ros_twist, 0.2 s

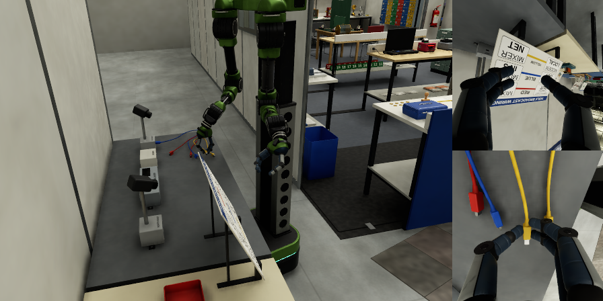R 311 -77 43, 1 5 -100, -99 13 0, 7, tips 0 -14 144, 12 10 146, -12 10 147. L 346 589 230, 76 31 -57, -37 93 0, 44, tips 0 31 145, 12 -30 146, -12 -30 147. Base. Camera 1042 1612 899, -41 -81 -42, -88 47 -3

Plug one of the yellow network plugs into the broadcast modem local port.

right_twist: {linear: {x: 0.002, y: 0.001, z: 0.004}, angular: {x: 0.00, y: 0.00, z: 0.00}}
right_gripper: {position: 0.000}
right_thumb: {thumb_x: 0.000, thumb_y: 0.000, thumb_z: 0.000}
right_index: {index_x: 0.000, index_y: 0.000, index_z: 0.000}
right_middle: {middle_x: 0.000, middle_y: 0.000, middle_z: 0.000}
left_twist: {linear: {x: 0.000, y: 0.000, z: 0.000}, angular: {x: 0.00, y: 0.00, z: 0.00}}
left_gripper: {position: 0.044}
left_thumb: {thumb_x: 0.000, thumb_y: 0.000, thumb_z: 0.000}
left_index: {index_x: 0.000, index_y: 0.000, index_z: 0.000}
left_middle: {middle_x: 0.000, middle_y: 0.000, middle_z: 0.000}
cmd_vel: {linear: {x: 0.000, y: 0.000}, angular: {z: 0.00}}
